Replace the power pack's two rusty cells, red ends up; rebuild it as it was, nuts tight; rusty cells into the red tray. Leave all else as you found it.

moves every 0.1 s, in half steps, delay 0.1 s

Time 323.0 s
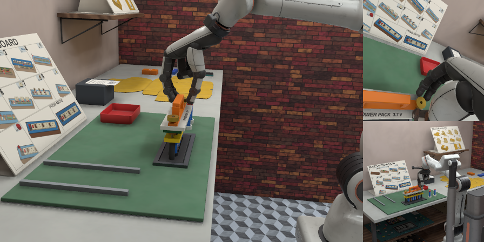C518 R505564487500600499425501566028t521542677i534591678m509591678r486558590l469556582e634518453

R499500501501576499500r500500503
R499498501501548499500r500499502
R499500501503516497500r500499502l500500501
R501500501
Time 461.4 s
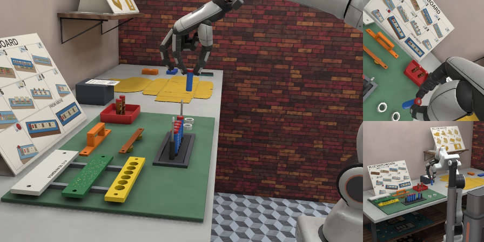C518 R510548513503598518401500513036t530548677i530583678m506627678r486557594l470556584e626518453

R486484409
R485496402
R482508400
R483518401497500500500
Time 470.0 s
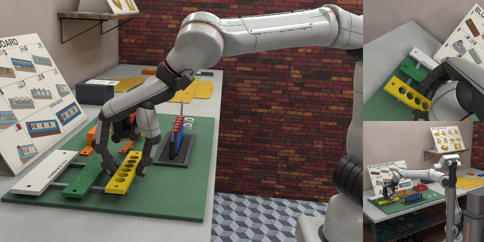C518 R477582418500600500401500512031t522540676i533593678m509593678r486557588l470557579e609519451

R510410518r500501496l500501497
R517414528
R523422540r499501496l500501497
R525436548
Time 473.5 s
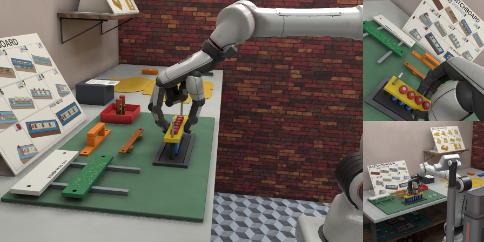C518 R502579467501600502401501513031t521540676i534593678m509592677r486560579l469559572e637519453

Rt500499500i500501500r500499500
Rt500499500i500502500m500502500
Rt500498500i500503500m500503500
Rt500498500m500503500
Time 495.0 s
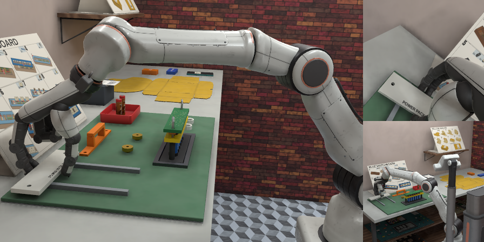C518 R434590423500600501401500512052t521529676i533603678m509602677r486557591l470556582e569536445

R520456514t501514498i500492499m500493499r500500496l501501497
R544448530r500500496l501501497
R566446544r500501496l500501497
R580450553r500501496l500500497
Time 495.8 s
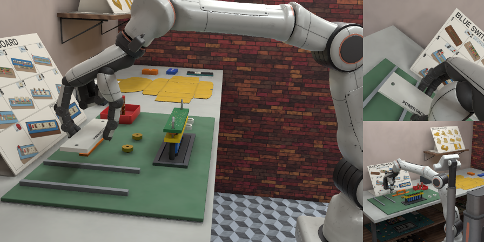C518 R459572439499600500401499512051t521529676i534602678m509602678r486558581l469559574e598521453

R588466557t501511498m500495499
R588466557t501513498i499493499r500502499
R589468558t501514498r499502499
R589472558t501513498
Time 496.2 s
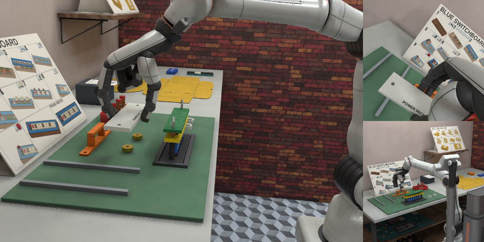C518 R478565452499600500401499513051t521529676i533602678m509602678r486560579l469560572e617518455

R586474558i500494499
R585480557t500511498
R571494545
R548508531t500510499
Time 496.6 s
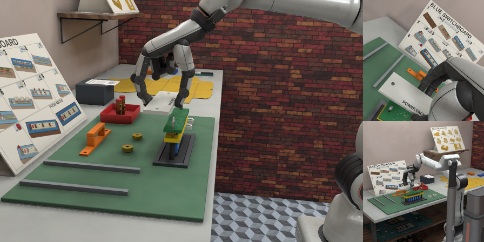C518 R497560464499600500401499513051t521530676i534602678m509602678r485561579l469560572e633518454

R525514517i499495499m500495499
R510508507
R501500501501502499500t501509498m500496499
hold
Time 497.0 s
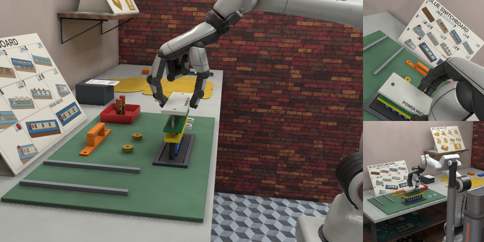C518 R502562467500600500401500513051t521529677i533602678m509602678r485561579l469560572e636519453

Rt501508499i500496500m500497499
R501500501t501509499i500496499m500496499
R500500503501498499500t501512498i500494499m500495498
R499500501503498497500t501511498
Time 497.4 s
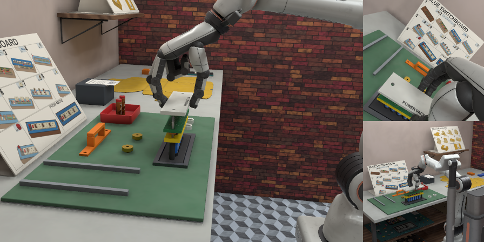C518 R502562467500600501401500513051t521529676i534602678m509602678r485561579l469560572e635519453

R499506501t501512498m500494499
R500514500
R500522500
R500530500
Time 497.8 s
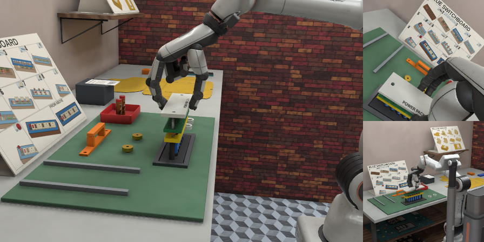C518 R501564467501600501401501513051t521529676i534602678m509602678r485561579l469560572e635519453

R501532501t501510498
R501526501m499495498
R501514501t501509499
Rt501510499i499495499
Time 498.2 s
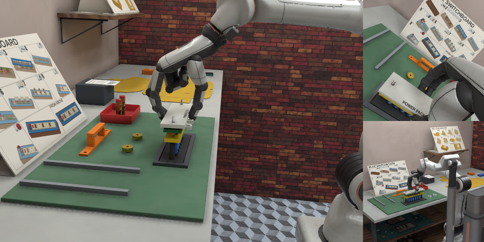C518 R501571467501600501401501513051t521529676i534602678m509602678r485561579l469560572e636519453

Rt501512499i499494499m500495499
Rt501513498
Rt501512498
R500500500t500506499i500497499m500497499
Rt500499500i500499500m500499500
Rt500499500i500501500m500501500
Rt500499500i500502500m500502500
Rt500498500i500503500m500503500
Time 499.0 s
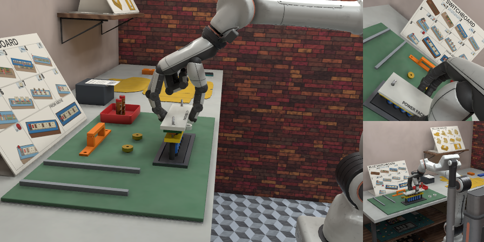C518 R501571467501600501401501513055t521527677i534604678m509604678r485561579l469560572e636519453

Rt500497500i500503500m500503500
Rt500497500i500504500m500504500r500499501l500499501
Rt500499500r500498506l501498505
Rr500498505l500498504
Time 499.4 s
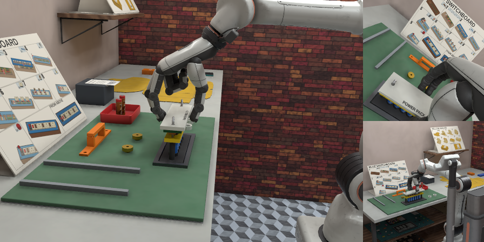C518 R501571467501600501401501513062t521524677i534608678m509607678r486559581l469558574e636519453

Rr500498509l501498507
R501490501r500500506l500500505
R501476501r500500505l500501504
R496462501r500500503l501500502
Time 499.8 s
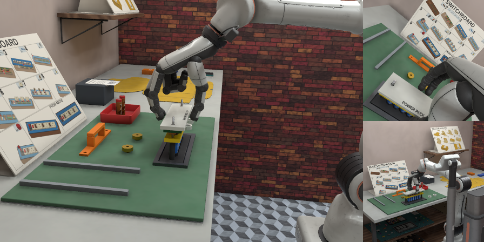C518 R501568467501600501401501513062t521524677i534608678m509608678r486558590l468558581e636519453

R487456501r500500503l501500502
R465462504r500500502
R434480510r500499502l500499501
R411498513
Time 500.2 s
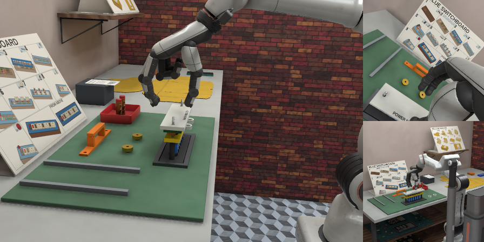C518 R491561468502600502401502513062t521524677i534608678m509608678r486557593l469557583e626518455

R398506514499502501500l501499501
R397510512
R398512514l501499501
R398512514
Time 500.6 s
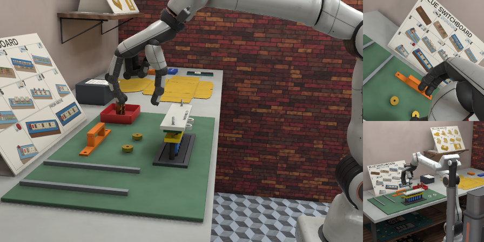C518 R471563471502600501401502513062t521524677i534608678m509608678r486557594l470556584e603520458

R401514514
R412528511499502504500
R434548510
R459554507
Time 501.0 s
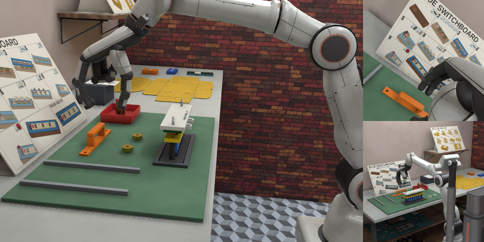C518 R452570473502600500401502514062t521524677i534608678m509608678r486557594l470555584e585526460

R482546504
R496530501
hold
R503502500
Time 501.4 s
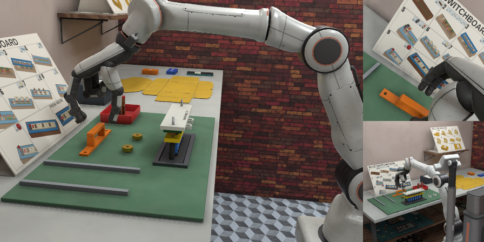C518 R450577474501600500401501514062t521524677i534608678m509608678r486557594l470555584e584526460

hold
hold
R500516500t500506500i500495500m500494500
R500532500499500501500t500512500i500489500m500489500
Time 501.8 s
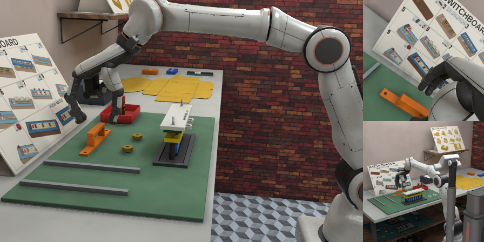C518 R449578474501600500401501514060t521526677i534607678m509607678r486557594l470555584e585526460

R500534500t500512500i500488500m500488500
R501522501t500511500i500489500m500494500
R503510500t501503499i500498499m500498499r500500499
Rt500499500i500499500m500498500r500501500
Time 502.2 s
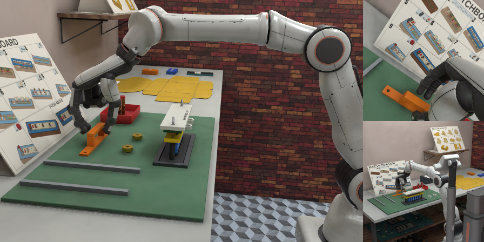C518 R449584474500600500401500514034t521539677i534593678m509596678r486557594l470555584e585526460

Rt500499500m500499500r500501500
Rt500506499i499496500m500497499r500500499l500500499
Rt500502500i500498500m500498500r500499500l501500500
Rt500501500m500499500
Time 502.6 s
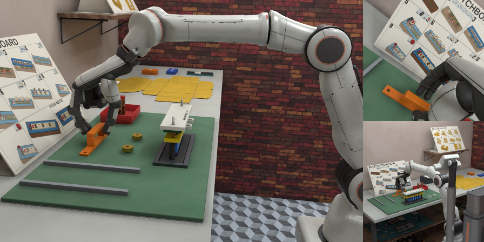C518 R449584474500600500401500514031t521540676i534592678m509593678r486557594l470555584e585526460

Ri500499501r500500501l500500501
Rt500506500i500493500m500494500
Rt500510500i500494500m500490500
Ri500494499m500495500
Rt500503500i500496500m500495500
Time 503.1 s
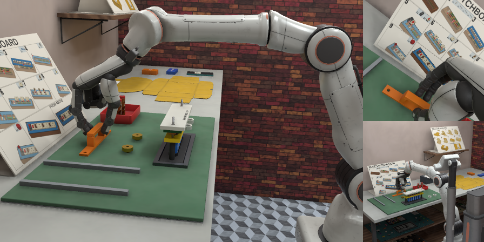C518 R449584474500600500401500514017t521547676i534586678m509586678r486557594l469555585e585526460

Ri500498499m500499499r500500499
Rt501507497i499496498m500495498r500501496l501501497
Rt502515495i499494498m499494497r500500496l501501496
Rt502516495i499494498m499493497r500500496
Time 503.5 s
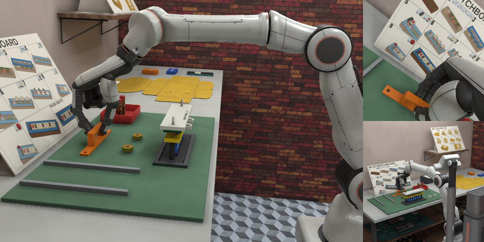C518 R449584474500600500401500514014t521549676i534584677m509584677r486557592l470556583e585526460

R503494500i499493498r500500496l501501496
R504480501t501514496m500493497r500500496
R510462501r500501496l501501497
R534446497r500501496l500501497
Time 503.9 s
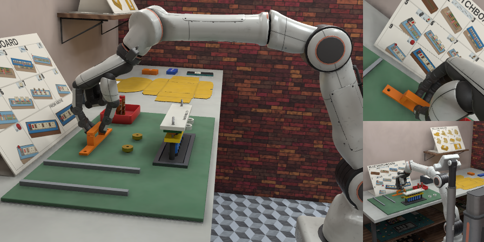C518 R450582474500600500401500514013t522550676i534584678m509584677r486557587l470557578e586525460

R558436493
R578434490r499501496l500501497
R591440489501498499500
R596444489r499501497l500501497
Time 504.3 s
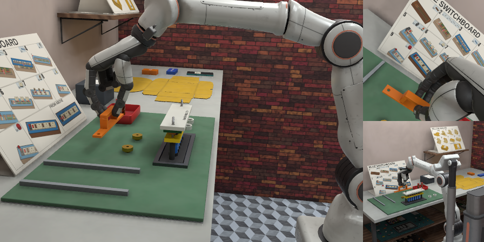C518 R463569472499600500401499514013t522550676i534584678m509584677r486558582l469558575e601520458

R598446487
R596450489r500502498
R598454490
R596460489
